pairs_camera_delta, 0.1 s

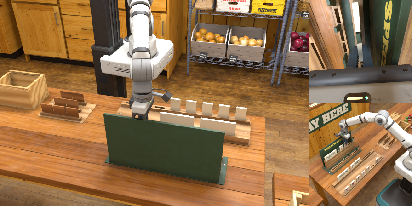R -37 83 1177, 2 83 55, -27 54 -80, 9. Base. Camera 885, -2 -83 -55

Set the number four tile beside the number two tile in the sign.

position x=+0 y=+3 z=+2 rotation rx=-0.1 ry=+0.0 rz=+0.0 grip=-9
